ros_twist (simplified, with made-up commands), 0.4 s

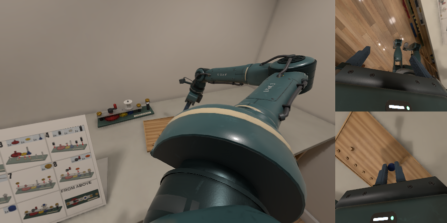R 219 -661 104, 31 3 -95, 6 -100 -1, 20. L 306 294 338, 0 0 -100, 0 -100 0, 110. Base. Head -66 34. Camera 66 -81 491, 34 -75 -56, -91 -41 0

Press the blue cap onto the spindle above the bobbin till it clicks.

right_twist: {linear: {x: 0.277, y: 0.051, z: 0.045}, angular: {x: 0.02, y: 0.00, z: -0.17}}
right_gripper: {position: 0.011}
left_twist: {linear: {x: 0.000, y: 0.000, z: 0.000}, angular: {x: 0.00, y: 0.00, z: 0.00}}
left_gripper: {position: 0.110}
cmd_vel: {linear: {x: 0.000, y: 0.000}, angular: {z: 0.000}}
head: {pan: 0.00, tilt: 0.00}
